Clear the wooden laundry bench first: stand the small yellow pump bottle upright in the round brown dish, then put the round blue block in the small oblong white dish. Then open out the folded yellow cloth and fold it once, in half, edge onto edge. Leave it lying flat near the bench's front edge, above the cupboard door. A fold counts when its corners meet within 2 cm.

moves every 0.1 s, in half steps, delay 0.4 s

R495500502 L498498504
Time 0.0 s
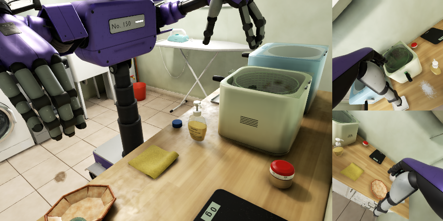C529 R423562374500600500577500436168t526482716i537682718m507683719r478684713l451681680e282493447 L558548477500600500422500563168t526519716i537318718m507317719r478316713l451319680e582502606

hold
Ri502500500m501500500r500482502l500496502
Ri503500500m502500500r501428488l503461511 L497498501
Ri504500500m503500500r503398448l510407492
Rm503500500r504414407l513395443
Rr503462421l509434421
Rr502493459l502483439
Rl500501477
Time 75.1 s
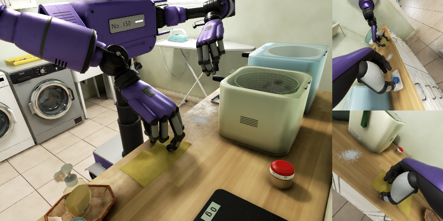C529 R486623421499600501586501449054t526541717i542621719m511622719r483570616l463568604e348493413 L554593531524595480552505586055t526459718i541378720m511377719r483430616l463432605e601531684

hold
hold
Rt500503500i501498500m500497500
R496506500t500511500i501490500m500488500
R495506502500500500500t500511500i500495500
Rt500504500i500494500m500495500
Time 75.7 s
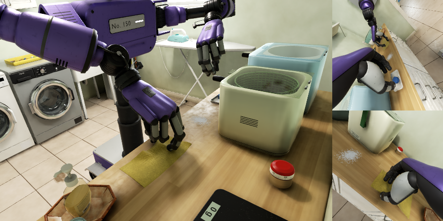C529 R486622421499600501585501448054t526541717i541620720m511622719r483570616l463568604e348493413 L554593531524595480552505586055t526459718i541378720m511377719r483430616l463432605e601531684

Rt500503500i500496500m500498500
Ri500498499m499498499
Rt501511497i499494498m499493498r500501496l500501497
R494506500t501519495i498491498m499489497r500500495l501501495
Rt502520495i498490498m500490497r500500495
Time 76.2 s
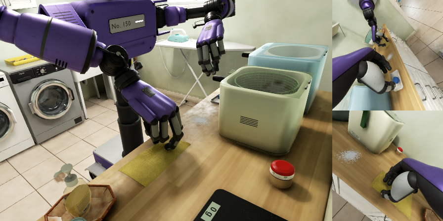C529 R486623421500600501586500448036t526551717i542614720m512612719r483570616l463568604e348494413 L554593531524595480552505586055t526459718i541378720m511377719r483430616l463432605e601532684

Rt501512497r500500495l501501496
Rt500502500i500497500m500498500r500501495l501501496
Rt499495502i501500501m500500501r500501495l501501496
Rt499492503i501501501m500501502r500501495l500501496
Ri501502501r499501495l500501496
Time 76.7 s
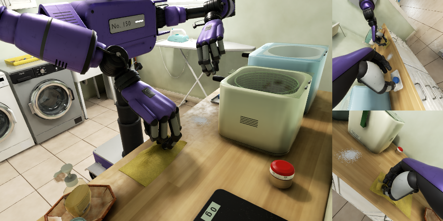C529 R486623421500600501586501448005t528571713i540603717m511600716r483570610l463569600e348494413 L554593531524595480552505586055t526459718i541378720m511377719r483430616l463432605e601532684

Rt499499501i500500501m500499501r499501495l500501496
R497504503t501513497i499494499m500493498r499502498l500501498
Rt502526491i498488497m499487495r499503499
Rt503527490i498486496m499486494r500503498l500501499
Rt503524490i498486495l500501498
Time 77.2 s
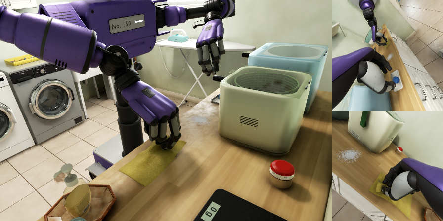C529 R486623421499600501586501448010t527564715i541601718m511600718r483571602l462571593e348494413 L554593531524595480552505586055t526459718i541378720m511377719r483430616l463432605e601531684

Rt503525490m500488495r500501497
R496506500i498486495
Rm499487494r499501499
Rt503526490i498485495
Rm499487494
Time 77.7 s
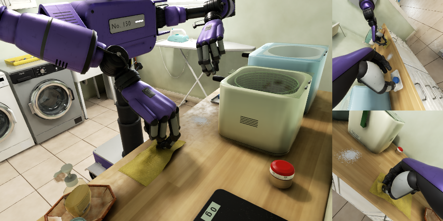C529 R486623421500600501586501448000t527572714i540598718m510595717r483575599l461573590e348494413 L554593531524595480552505586055t526459718i541378720m511377719r483430616l463432605e601531684

hold
Rt503527490i497485495m499486494
hold
Rt503528489
Ri497484494m499485493
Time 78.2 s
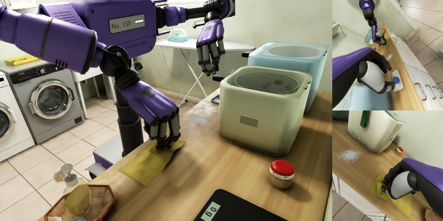C529 R487623421500600501586501448000t528571715i541597718m511595717r482575598l461573589e348494413 L554593531524595480552505586055t526459718i541378720m511377719r483430616l463432605e601531684

R499496502500500500500t503529488
R500488500499500502500
R500478496
R506460492
R517446485501502503500
R535436473502502505500
R550434462502504505500
R565442453503504508500 L499500502
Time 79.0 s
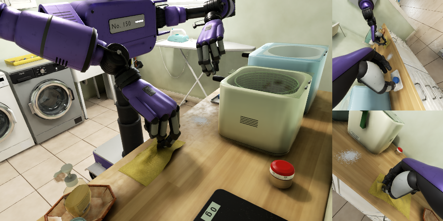C529 R487621420499600501586501448000t528571715i541597719m511594718r482575598l461573589e348492413 L554593531524595480552505586055t526459718i541378720m511377719r483430616l463432605e601531684

R571458447503506508500e610476506
R577482443502506505500e617500498
R576504441502508505500e621518496
R574526442501508503500
R568544446499506502500
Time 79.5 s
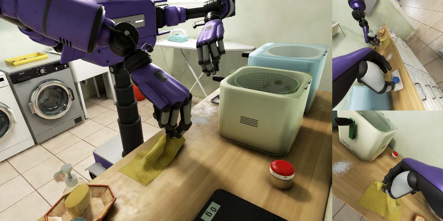C529 R498605412494600504584507446000t528571715i541597719m511594718r482575598l461573589e358479418 L554593531524595480551505586055t526459718i541378720m511377719r483430616l463432605e601531684

R556558454498506499500
R544564462497506497500
R528560473
R517546481494504493500
R504524491
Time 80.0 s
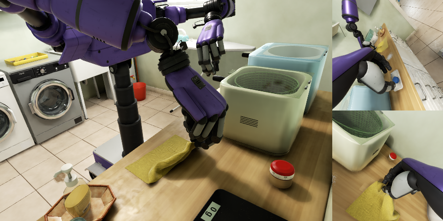C529 R518608397484598511580519443000t528571715i541597719m511594718r482575598l461573589e386482418 L554593531524595480551505586055t526459718i541378720m511377719r483430616l463432605e601532684

hold
hold
R496498500
hold
R503500499497500497500t502524491i498487495m499489494r500500501l501499501
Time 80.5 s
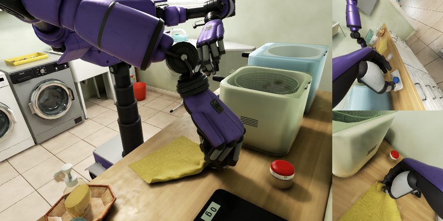C529 R527621390484598512578520441000t528571715i541597719m511594718r482575598l461573589e398491417 L554593531524595480552505586055t526459718i541378720m511377719r483430616l463432605e601532684

R509500495495500491500t500504497i499500498m499503498r500499503l502497504
R509498495494500489500t499485502i500513501m500516501r500497509l501498508
R504498495493500491500t499478503i500516501m500519502r500496515l501497512
R501500498493500491500t499477504i501516502m500517503l501498509
R500498500493500491500t499489501i501506500m500507500r500499508l501498506e508528490
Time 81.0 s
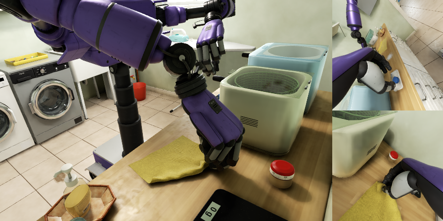C529 R527622389486599510579517440000t528571715i541597719m511594718r482575599l461573590e397490417 L554593531524595480552505586055t526459718i541378720m511377719r483430616l463432605e601532684

R507496492491500490500t500498500m500501500e506540485
R516498483492500488500r500500501l501500502e514544486
R526498474492500488500l501500501e525540491
R531496467490500487500
R537484463492500488500
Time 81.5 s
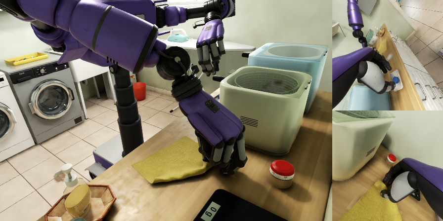C529 R530622388496600503580505440040t526549718i541615719m511615720r482570615l462568603e394489416 L554593531524595480552505586055t526459718i541378720m511377719r483430616l463432605e601532684

R539478462
R531458467502508501500
R516430483506518507500e553496518
R482426501506526507500e531484515
R446450521502532505500e508476512
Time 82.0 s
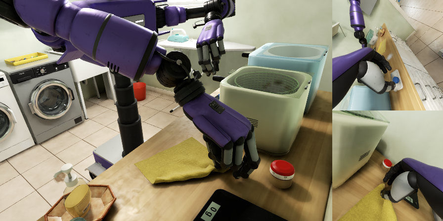C529 R539620379506600495580492440038t527550718i542614719m511614720r483570616l463568604e394494414 L554593531524595480552505586055t526459718i541378720m511377719r483430616l463432605e601532684

R420482527499536502500e490482504
R408500529501534503500e475504492
R405504530502534505500e477514488
R404502530503534508500
R405502532503534508500
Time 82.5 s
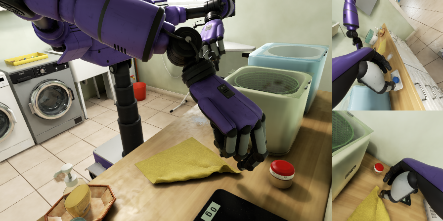C529 R538606376502600500567499426038t527550718i542614719m511614720r483570616l463568604e397487418 L554593531524595480552505586055t526459718i541378720m511377719r483430616l463432605e601531684

R405500530505534509500
R404502528504534510500
R404504528504534510500
R416502526505530509500
R431502519504524510500
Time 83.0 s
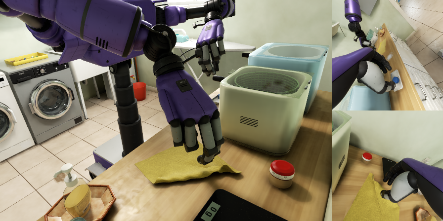C529 R514606384505600498538496408038t527550718i542614719m511614720r483570616l463568604e381483417 L554593531524595480552505586055t526459718i541378720m511377719r483430616l463432605e601531684

R456502512504514510500
hold
R493500501503502508500
hold
hold
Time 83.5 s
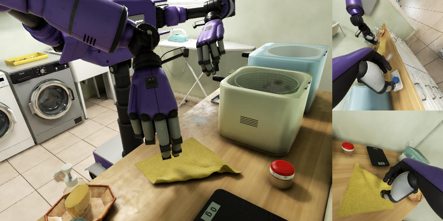C529 R491606391504600498510497400038t527550718i542614719m511614720r483570616l463568604e372479418 L554593531524595480552505586055t526459718i541378720m511377719r483430616l463432605e601531684

hold
R506508500499492502500t500495500i500505500m500505500
R513518499502484501500t500494500i500506500m500506500e526528489
R519530497502478501500e524538484
R521538496500474500500
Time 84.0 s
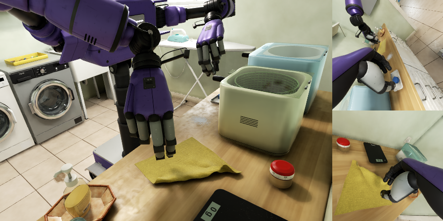C529 R489607392501600500507500400038t527550718i542614719m511614720r483570616l463568604e373479418 L554593531524595480552505586055t526459718i541378720m511377719r483430616l463432605e601531684

R519542497501478498500
R512544498501486498500
R504538500499492497500
R499530502
R497514503
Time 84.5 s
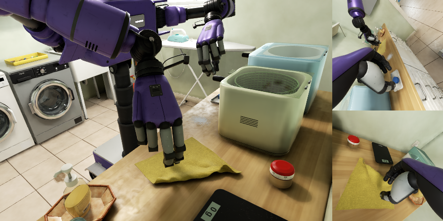C529 R493613391498600501523501403050t526544718i542620719m511620720r483570616l463568604e374483416 L554593531524595480552505586055t526459718i541378720m511377719r483430616l463432605e601532684

hold
hold
R497500501
hold
hold
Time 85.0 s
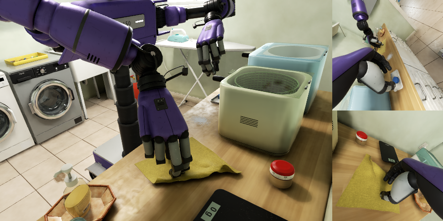C529 R496622390498600501530501405050t526544718i542620719m511620720r483570616l463568604e376487414 L554593531524595480552505586055t526459718i541378720m511377719r483430616l463432605e601532684

hold
R497502501
hold
hold
R497502503
hold
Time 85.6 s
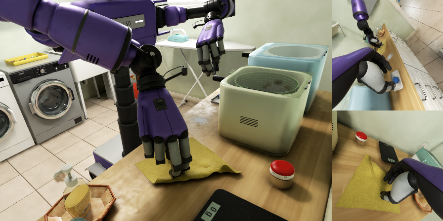C529 R496622390499600501530501405050t526544718i542620719m511620719r483570616l463568604e376487414 L554593531524595480552505586055t526459718i541378720m511377719r483430616l463432605e601532684

Ri499501501
hold
Rm500501500
Rt500504500i500497500m500497500
Rt500511500i500489500m500489500
Rt500505499i500497499m500497499r500500499l500500499
Rt500501500i500497500m500498500r500500499l501500500
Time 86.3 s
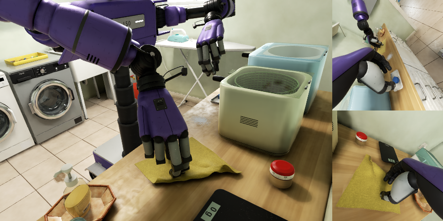C529 R496622391499600500530500405050t526544718i541620720m511620719r483570616l463568604e376488414 L554593531524595480552505586055t526459718i541378720m511377719r483430616l463432605e601532684

R497502501502500501500t500499500i500499500m500499500
R497502501t501509498i500494499m500493499r500500497l501501498
Rt501518496i499490498m500490497r500500495l501500495
R497504503t502521494i499489497m499490496r500500495l501501495
Rt501515496i499492498r500500495l501501496
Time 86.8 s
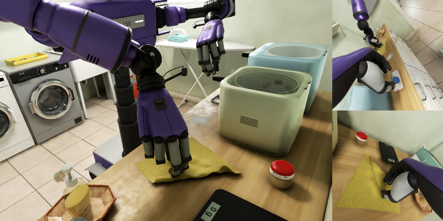C529 R496623391499600500530501405038t526550717i541614719m511615719r483570615l463568604e376488414 L554593531524595480552505586055t526459718i541378720m511377719r483430616l463432605e601532684

Ri500495499m500495499r500501495l501501496
Rm500498500r500501495l501501496
Rt499499501m500499501r500501495l500501496
R497500501t499495503i500500501m500501502r500501495l500501496
Rt499492503i500502501m500502502r499501495l500501496
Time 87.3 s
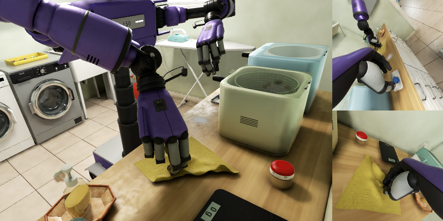C529 R496623391499600501530501405004t528572712i540602717m510602715r483570609l463569598e376488414 L554593531524595480552505586055t526459718i541378720m511377719r483430616l463432605e601532684

Rr499501496l500501496
Rt499495502i501502502r499502497l500501497
Rt500496502i501502502m501501501r500503499l500501499
Rt500496502i501503502r500502502l501500502
Ri501503501r500500504l501499504
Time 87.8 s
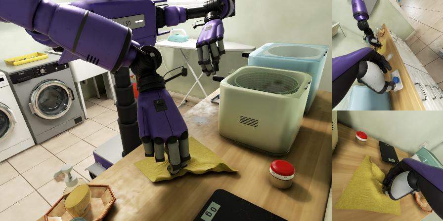C529 R496623391499600501530501405008t527567715i540600717m510601717r483571601l462571591e376488414 L554593531524595480552505586055t526459718i541378720m511377719r483430616l463432605e601532684

Rm500500501r500499505l501498505
Rr500498506l501498505
Rt500505499i500499500m500497500r500499505l501499505
Rt502517495i499493498m499492497r500500502l501500502
R497504501t503529490i498487496m499487494r499501497l501501498
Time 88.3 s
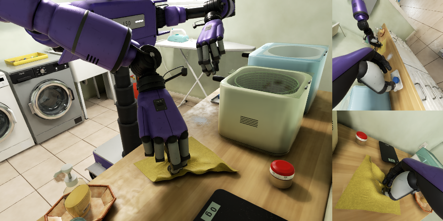C529 R496623391499600501530501405013t527562717i541600718m511602718r483573602l462571593e376488414 L554593531524595480552505586055t526459718i541378720m511377719r483430616l463432605e601532684

Rt503529489i497486495m499486494r499501495l501501496
R497502503t502519492i498489496r500501495l501501496
R497504503t502517493r500501495l500501496
Rt503518492i498488496m499491496r500501496l500501496
Rr499502496l500501497
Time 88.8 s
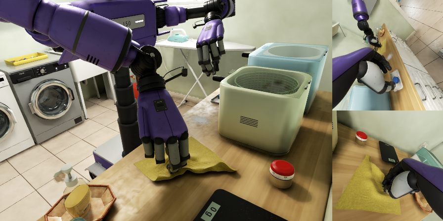C529 R496623390499600501530501405000t528579712i540595717m510593715r483573606l463571596e376488414 L554593531524595480552505586055t526459718i541378720m511377719r483430616l463432605e601532684

Rt503519492i498487496l500501498
Rm500491496
Rt503520492r500501499
Ri497487495m500490496
hold
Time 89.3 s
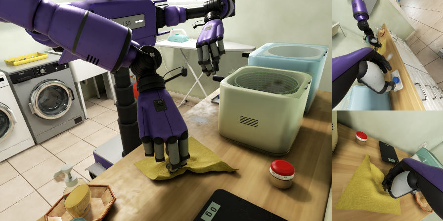C529 R496623390499600501530501405000t527579712i540594717m510591715r482574599l462572590e376488414 L554593531524595480552505586055t526459718i541378720m511377719r483430616l463432605e601532684

Rt503521491
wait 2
R498486499
R497470492
R498452480502502501500i497486495m499490495
R499440465504504500500
R502444438510506502500t499490505i500501502m501503504r500495517l502495515
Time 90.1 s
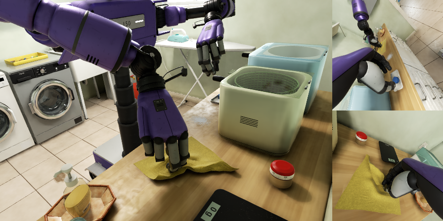C529 R496623390499600501530501405000t528579713i541594717m510591716r483575598l461573589e376488414 L554593531524595480552505586055t526459718i541378720m511377719r483430616l463432605e601532684

R502468449510506502500t499491505i500499502m501502504
Rt499493504i500497501m501501503r500497514
R496502509496500498500t499499500i499497499m500498499
Rt501517494i498491496m499491495r500501497l500501497
Rt503530488i496486494m499485492r500500495l501501495
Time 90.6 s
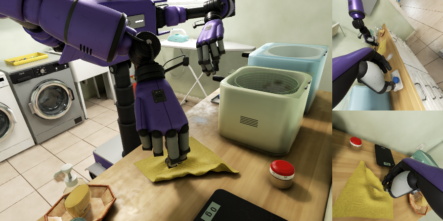C529 R496611382498600505527505404000t528578714i542594719m510591717r483573602l462571592e372484415 L554593531524595480552505586055t526459718i541378720m511377719r483430616l463432605e601532684

R498500499497500501500t504534486i496484493m499484492r500500495
Rr500500495l502501496
R498498504500502500500t504529487i497487494m497488493l501501497
R500498506500512500500t502511493i500500498m498501497r500501500l501500500
R501502507498522499500t500483500i502520503m499514500r500500504l500499503
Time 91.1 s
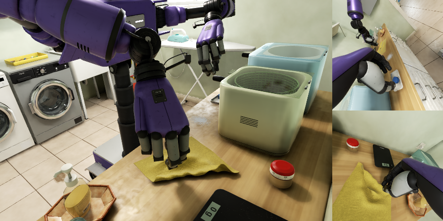C529 R496610381499600506527506404000t526574716i541590718m511589718r483570612l463569601e372484415 L554593531524595480552505586055t526459718i541378720m511377719r483430616l463432605e601532684

R504504510497528501500t500472502i502522502m500526503l501498505
R504504512497532503500t499467504i501524502m500521503r500500504l500498504
R505502513497534503500t499481502i500514500m500518502r500500504l500500503e586512507
R505504513497534503500m501508500l500501502e578530500
R504506512497534503500i499502499r499500502l500501502e574536498
